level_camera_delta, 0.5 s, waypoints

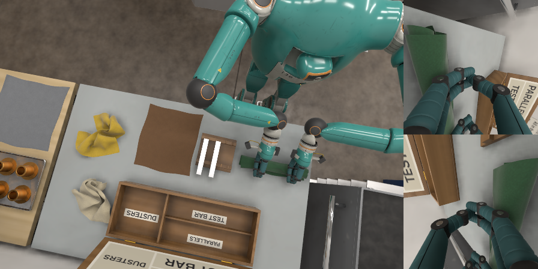R 228 907 -6, -16 59 -79, 12 81 58, 0, tips 0 0 143, 12 0 144, -12 0 144. L 361 907 -31, -17 59 -79, -13 -81 -58, 0, tips 0 0 143, 12 -1 144, -12 -1 144. Base. Camera 1804, 0 99 17, 100 0 0

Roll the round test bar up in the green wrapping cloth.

R504497522525500495500t500515491i500488494m500489494 L504497522525500495500t500485490i500511494m500510495
